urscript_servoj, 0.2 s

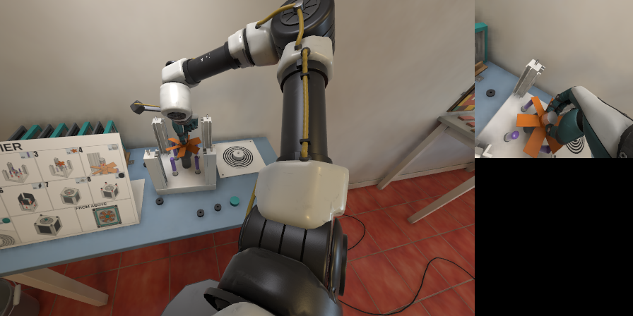R joints -16 122 103 -106 56 -87, 445 -475 183, 0 0 -100, 54 -84 0, 17, tips 13 28 124, 25 61 126, 7 60 125, -10 40 60, -21 40 54. Torso joints 269. Base. Head -64 42. Camera 76 -82 610, 26 -66 -70, -89 -44 9
servoj([-0.2836, 2.1369, 1.7906, -1.8509, 0.9712, -1.5210])
rq_move(209)
set_thumb([0.013, 0.028, 0.124])
set_index([0.025, 0.061, 0.126])
set_middle([0.007, 0.060, 0.125])
set_ring([-0.010, 0.040, 0.060])
set_little([-0.021, 0.040, 0.054])
set_torso([0.269])
set_base([0.000, 0.000, 0.0000])
set_head([-1.1154, 0.7336])

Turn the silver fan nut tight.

servoj([-0.4024, 2.3000, 1.7317, -1.7011, 1.0075, -1.2839])
rq_move(248)
set_thumb([0.018, 0.055, 0.113])
set_index([0.022, 0.046, 0.120])
set_middle([0.005, 0.046, 0.118])
set_ring([-0.010, 0.041, 0.057])
set_little([-0.021, 0.040, 0.052])
set_head([-1.1129, 0.7330])
